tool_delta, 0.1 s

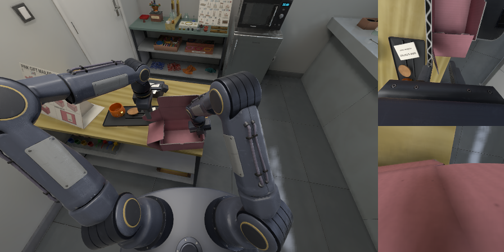R 76 685 426, 21 98 1, 98 -21 5, 24. L -184 502 432, -3 100 2, 4 2 -100, 35. Base. Head 0 54. Camera 716, 0 81 58, 100 0 0

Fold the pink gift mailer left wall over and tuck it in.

R500498499496500500497 L530547512499505499499 E500499
